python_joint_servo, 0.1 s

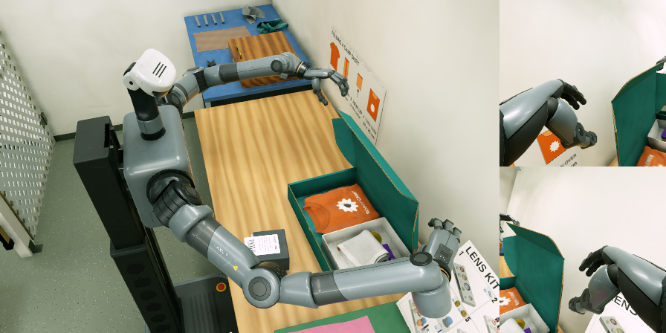R joints 42 59 -1 57 118 -73 -43, 681 -415 338, 26 64 -72, 71 38 59, 57, tips 17 10 124, 27 84 125, 6 84 125, -16 84 121. L joints 36 68 -21 103 101 -32 -1, 675 203 370, 32 -61 -73, -74 32 -59, 59, tips 17 -9 123, 27 -84 125, 6 -84 124, -16 -84 121. Torso joints 695. Base. Camera 150 -935 1214, 13 71 -69, 97 -23 -6
right.servo_j([0.729, 1.035, -0.014, 0.992, 2.054, -1.273, -0.742])
right.gripper.move(0.057)
right.move_thumb(0.017, 0.010, 0.124)
right.move_index(0.027, 0.084, 0.125)
right.move_middle(0.006, 0.084, 0.125)
right.move_ring(-0.016, 0.084, 0.121)
left.servo_j([0.621, 1.189, -0.367, 1.803, 1.756, -0.558, -0.024])
left.gripper.move(0.059)
left.move_thumb(0.017, -0.009, 0.123)
left.move_index(0.027, -0.084, 0.125)
left.move_middle(0.006, -0.084, 0.124)
left.move_ring(-0.016, -0.084, 0.121)
torso.move(0.695)
base.move(0.000, 0.000, 0.000)

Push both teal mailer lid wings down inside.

right.servo_j([0.849, 0.979, -0.059, 0.864, 1.994, -1.275, -0.776])
right.gripper.move(0.058)
right.move_ring(-0.016, 0.085, 0.121)
left.servo_j([0.631, 1.133, -0.414, 1.771, 1.711, -0.533, -0.042])
left.move_middle(0.006, -0.083, 0.124)
left.move_ring(-0.016, -0.085, 0.121)
